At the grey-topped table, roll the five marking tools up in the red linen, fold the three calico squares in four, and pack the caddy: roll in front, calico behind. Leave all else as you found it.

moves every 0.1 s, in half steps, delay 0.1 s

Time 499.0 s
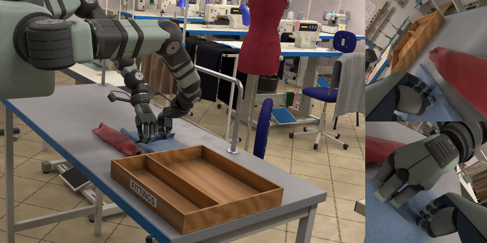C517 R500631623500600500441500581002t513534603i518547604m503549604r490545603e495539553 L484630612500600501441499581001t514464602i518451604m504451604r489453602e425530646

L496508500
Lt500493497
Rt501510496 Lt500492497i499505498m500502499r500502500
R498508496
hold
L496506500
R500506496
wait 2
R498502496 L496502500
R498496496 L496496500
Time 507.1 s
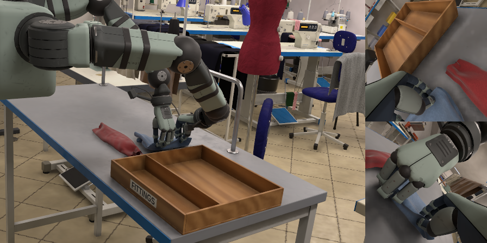C517 R513627605482596524444470577001t513535603i517548605m503548605r490544602e506546531 L496625594482595525444470577000t514464602i517451604m504451604r489454603e441526618

R503508494 L503508492
R500504496498500498500 L499504494498500498500
L496502498
hold
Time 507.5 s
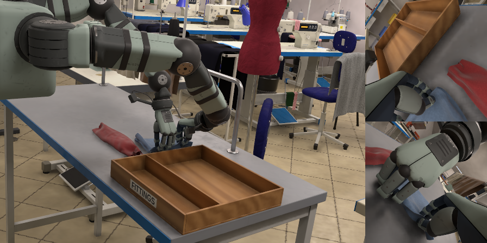C517 R514629604483596522444472578001t513535603i517548605m503548605r490544602e506546531 L497627593483596523444472578000t513464602i517451604m504451604r489454603e441527618

hold
hold
R498498500498500498500 L498498500498500498500
R498496500496500496500 L498496498496500498500
R498496500494500495500t500506498i500495498m500498499r500501500 L498496498494500495500t500497499i500504499m500501500r500499500
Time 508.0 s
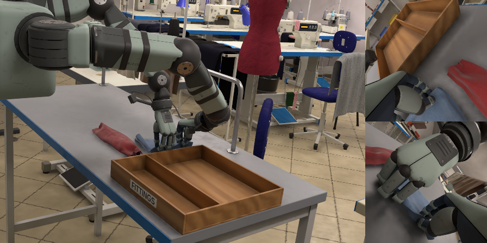C517 R514629603484596521443474578001t513535603i517548605m503548605r490544602e506545531 L497627593484596522443473578000t513464602i517451604m504451604r489454603e441527618

R498496498492500495500t500499500i500499499m500501500r500505500 L498496498492500495500t500504501i501499501m500499501r500496500
R500496496491500493500t499492501i500505500m500505500r500508500 L500494496491500493500t499510502i501496501m500496501r500493499
R500494496491500491500t499493502i500503501m500502501r500506500 L500494496491498493500m500497501r500495499
R498492496489500491500t499490502i500506501m500505501r500507500 L500492496489498491500t499511501i500494500m500495500r500493500
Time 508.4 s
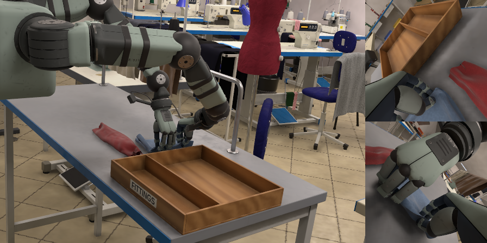C517 R515629603489598516442481579006t513531603i517549605m503550605r489549602e505541533 L498627592488598516442480579007t513469604i518449605m504449605r489449602e440528622

R501488494487500491500t500496500i500502500m500502500r500503500 L501490494487500491500t500504501i500499500m500499500r500498500
R501482494487500491500t500495500i500505500m500505500r500505500e497474508 L503484494487500491500t500505500i500496500m500496500r500496500
R498480496487500491500t500501500i501500500m501500500r500501500 L500480496489500491500t500502500i500498500m500498500r500498500
R496478498489500493500t500497500i500503500m500503500r500503500 L498478500491500491500t500503500i500496500m500496500r500496500e487502527
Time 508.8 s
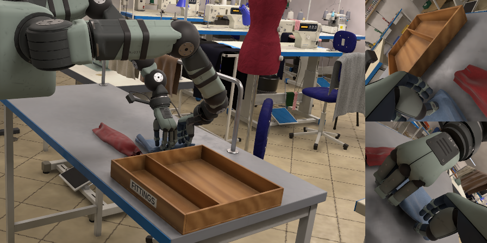C517 R516626601495600507441492581017t512524604i517554605m503554605r489554602e504534535 L499624590494600507441491580018t512476604i518445605m504445605r489445602e438528627

R496476502493500493500t500499500i500501500m500501500r500501500 L496476504491500493500t500501500i500499500m500499500r500499500
R494476503492500495500t500495500i500505500m500505500r500504500 L495476506492500495500t500503500i500497500m500497500r500497500
R494478503494500495500 L496478504494500495500
R494486501496500498500i500503500r500503500 L496486502
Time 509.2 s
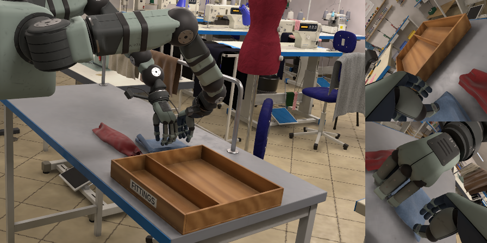C517 R515622601500600500441500581023t512522605i518557605m503557605r489557602e502528537 L499620591499600501441498581023t512479604i518442605m504442605r489442602e435526631

Rm500501500
R498498500
hold
hold
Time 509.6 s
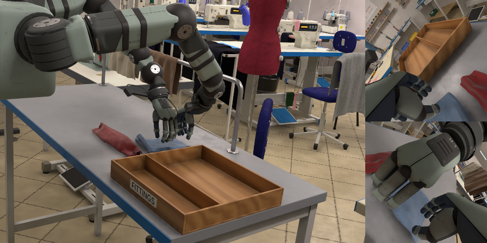C517 R516621602500600499441501581027t512520605i518559605m504559605r489559602e502527537 L499619591500600501441499581026t512480604i518441605m504441605r489441602e435526632

L496498500
R496498502
R496498502
hold
hold
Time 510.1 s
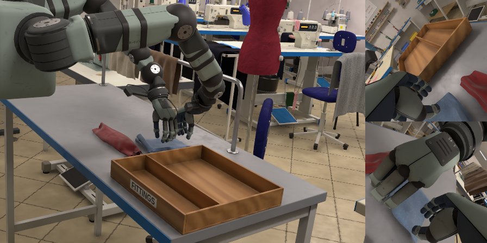C517 R515621602500600499441501581027t512520605i518559605m504559605r489559602e502527537 L499619591500600501441499581026t512480604i518441605m504441605r489441602e435526632

R496494500502506500500 L493494507498492498500
R498488498502512500500t500499500i500501500r500501500 L488488517498484498500t501501500i500499500m500499500r501499500
R498482498504520500500 L483478527496474496500
R498478498506526501500m500501500 L481474532497468494500t500502500r500498500
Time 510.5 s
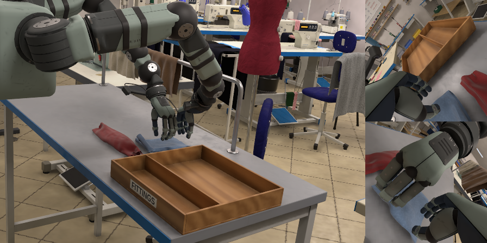C517 R516619602500600501448499586028t512519605i518559606m504559605r489560602e502525535 L497616594501600499432502574027t513481604i518440605m504440605r490440602e431523636

R498478498506528503500r500501500 L478472538495464493500i500499500m500499500r500499500
R500478498506528503500t500499500i500501500 L478472538495464493500t500502500i500499500m500499500r500499500
R500478498506530501500m500501500r500501500 L480474536497466494500i500499500m500499500
R500476498506532501500 L481474534497468494500i500499500m500499500r500499500
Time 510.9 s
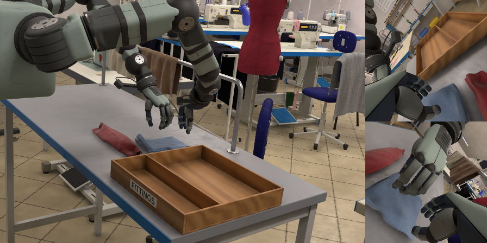C517 R516614602500600506468495595029t512519605i518560606m504560605r489561602e503520529 L493611602507600497416508553030t513482604i518439605m504439605r490439602e423518643

R500474496508534503500t501498500i500501500m500501500r500501500 L481478530496470496500
R498472498508534503500t501499500 L485480529498472496500t500501500i500499500m500499500r500499500
R498472498508534501500t500498500i500501500m500501500r500501500 L487480527498474496500
R498472500508534501500t500499500 L489480527496476496500i500499500m500499500r500499500
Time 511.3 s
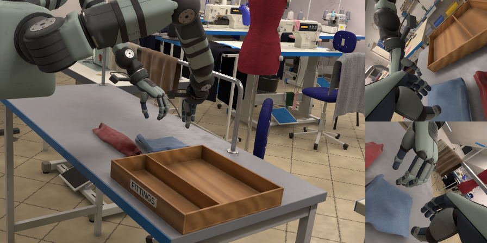C517 R516609601500599511494489599031t513517605i518561606m504561605r489562602e502515523 L490606608512599497407512533032t513483604i518438605m503438605r490438602e417514647

R498476498508536501500i500501500m500501500r500501500 L489484527498476496500e478498516
R496476500508536499500t500499500 L491484527500478496500e481494512
R496476500509536495500m500501500 L492484525501478494500
R494476501509536495500 L494486524501478494500t500501500
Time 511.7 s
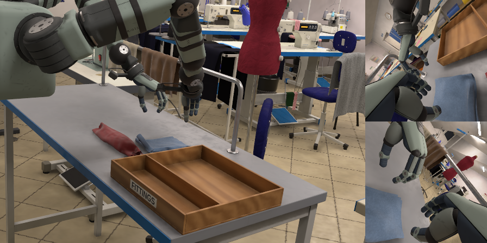C517 R516604601505598517520482596033t513516605i518562606m503562606r489563602e501510519 L489603614516599498403516517033t512483604i518438605m503438605r490437602e413512649

R494478501509534495500 L494486524501478494500
R494478501509534495500i500501500r500501500 L496486524501478494500
R494480501509532495500 L497486530503476492500
R494482501508530497500 L497482534503474492500i500499500
